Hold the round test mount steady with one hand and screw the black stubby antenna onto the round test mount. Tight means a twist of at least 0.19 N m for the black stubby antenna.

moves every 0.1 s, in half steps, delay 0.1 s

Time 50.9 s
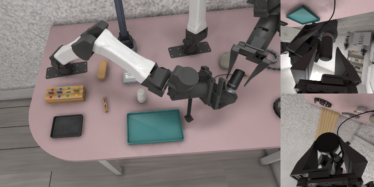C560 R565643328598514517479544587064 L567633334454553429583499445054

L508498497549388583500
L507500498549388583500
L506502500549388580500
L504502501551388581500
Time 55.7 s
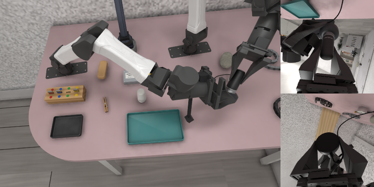C560 R565643328598514516479546586064 L567632334454552428585502447033

hold
hold
hold
hold
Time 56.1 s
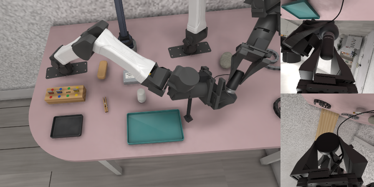C560 R565645329597516516478544587064 L566633334455553428586505449033

R505480494497502492500 L505476491488506492500
R508474494497502489500 L506464487478514483500
R507474493497502489500 L505462486475524477500
R503480494500500492500 L502470489475528477500
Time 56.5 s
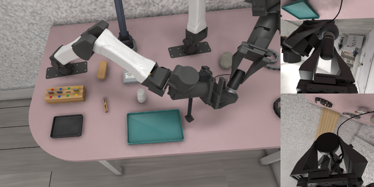C560 R566643328598514515480546586064 L567632334455552428585500447033

L502474489476522481500
L499478489
hold
L501480490484512488500
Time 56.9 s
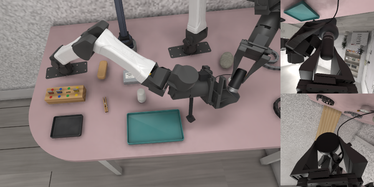C560 R566642328598512515481548586064 L567631333452552429581494442033

hold
hold
L501480490484510488490
hold
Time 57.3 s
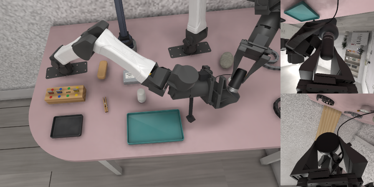C560 R566642328598512515481548586064 L567631333452552429581494441033

R500492500503498497511
hold
R500492500
L498480493487508494500
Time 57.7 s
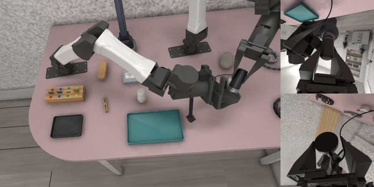C560 R566642328598511515481547586075 L567631333452552429579491440032

L497480492
hold
R499496499
R491494498
R481494494
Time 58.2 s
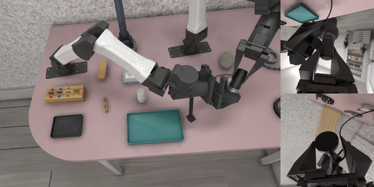C560 R566641328598511515481547586075 L567631333452552429579490439032

R462492495 L498480490
R445482496 L498484490491504498500
R424466504 L498492485497500494500
R412450514 L503504476505496491500
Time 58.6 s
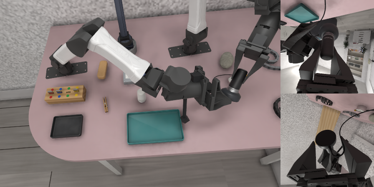C560 R559641327598512516481546586075 L567631333452552430579490439032

R401436526 L507520466519490485500
R400430536 L511536456530486482500
R407436537 L513544450536482478500
R422450532500500500500 L514546445537480477500
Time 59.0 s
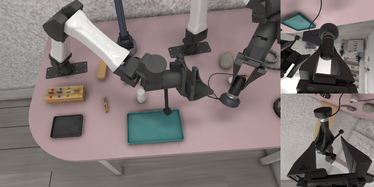C560 R543631332598511516481547586075 L568639330462568438582495443032

R449470521 L514548443538480475500
R472488510 L513548441540480477500
L510546447536482478500
L508544453532484480500
